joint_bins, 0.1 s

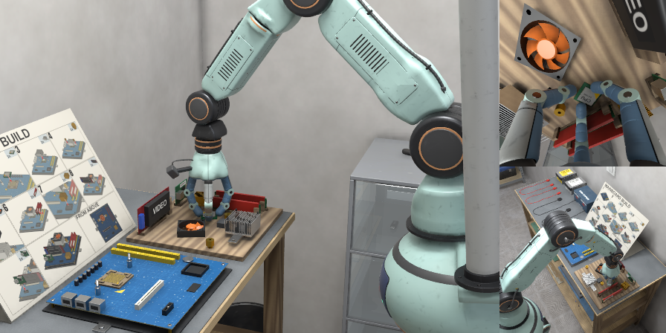R joints 10 33 103 2 36 59, 479 -89 27, 1 0 -100, 33 -94 1, 29, tips 0 -20 145, 22 10 147, -22 10 146. Torso joints 283. Base. Camera 3 1193 605, 27 -91 -32, -96 -28 0

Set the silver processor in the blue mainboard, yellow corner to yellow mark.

128 128 128 128 128 128 25 128 128 128 128 128 128 128 128 128 128 128 128 128
